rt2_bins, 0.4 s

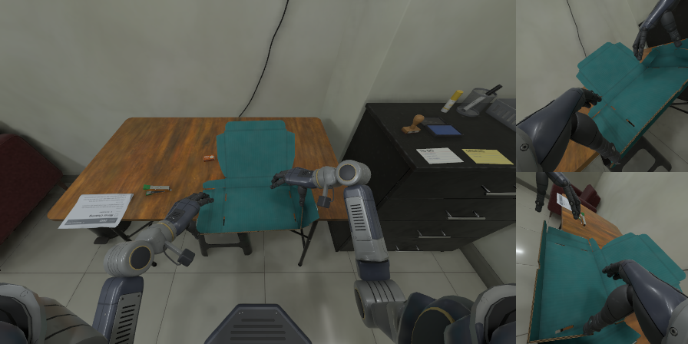R 492 -103 97, 7 19 -98, 52 83 20, 96, tips 15 -12 123, 21 106 124, 4 106 125, -13 107 121, -28 105 102. L 403 174 97, 36 -21 -91, -88 26 -40, 96, tips 15 13 123, 21 -105 124, 4 -106 125, -13 -107 121, -28 -105 102. Base. Head 0 48. Camera 110 0 639, 67 0 -74, 0 -100 0

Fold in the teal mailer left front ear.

0 130 155 116 110 138 184 0 128 128 128 128 128 128 128 128 128 128 128 128 128 128 128 128 128 128 128 127 129 0 128 128 128 128 128 128 128 128 128 128 128 128 128 128 128 128 128 128 128 128
